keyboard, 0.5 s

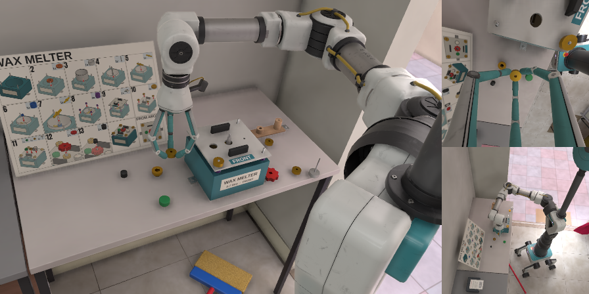R -43 638 731, 0 100 0, 20 0 -98, 23, tips 0 -17 199, 15 9 199, -16 9 199. Base. Camera 753, 8 64 77, 99 -13 0

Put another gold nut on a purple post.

> d43 r26 w71 q3 x15
